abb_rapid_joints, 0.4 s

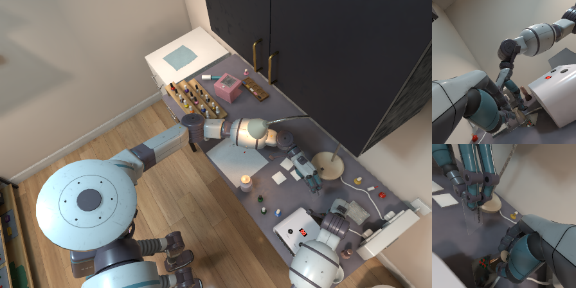R joints 87 34 -55 80 56 -62 8, 903 -151 53, -1 1 -100, 88 47 -1, 23, tips 21 36 153, 34 79 154, 8 79 155. L joints 93 32 -70 71 -42 42 102, 870 -20 119, 15 -60 -78, -18 76 -62, 0, tips 23 -54 150, 32 -69 154, 8 -67 153. Torso joints 392. Base. Camera 473 -366 1339, 5 53 -85, 93 -34 -16
T_ROB_R: MoveAbsJ [86.8,33.7,-54.7,79.6,55.9,-61.9,7.9], vmax, fine, tool0;
T_ROB_R: g_MoveTo 22.9;
T_ROB_R: Set_thumb [21.3,35.9,153.0];
T_ROB_R: Set_index [33.5,79.4,154.2];
T_ROB_R: Set_middle [8.3,79.1,154.5];
T_ROB_L: MoveAbsJ [93.0,32.1,-69.9,71.4,-42.1,41.6,102.2], vmax, fine, tool0;
T_ROB_L: g_MoveTo 0.0;
T_ROB_L: Set_thumb [23.3,-53.8,149.9];
T_ROB_L: Set_index [32.5,-69.3,153.9];
T_ROB_L: Set_middle [8.1,-67.4,152.8];
Set_torso [392.3];
Set_base [0.0,0.0,0.0];

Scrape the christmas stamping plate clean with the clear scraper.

T_ROB_R: MoveAbsJ [86.8,33.2,-54.8,79.2,55.7,-62.0,7.9], vmax, fine, tool0;
T_ROB_R: g_MoveTo 8.2;
T_ROB_R: Set_thumb [22.3,46.5,150.8];
T_ROB_R: Set_index [32.6,73.6,152.4];
T_ROB_R: Set_middle [8.3,75.0,153.4];
T_ROB_L: MoveAbsJ [93.0,32.0,-69.9,71.3,-42.1,41.7,102.1], vmax, fine, tool0;
T_ROB_L: Set_thumb [25.0,-73.2,141.3];
T_ROB_L: Set_index [30.4,-55.8,148.6];
T_ROB_L: Set_middle [7.5,-57.0,147.5];
Set_base [-0.2,0.1,0.0];
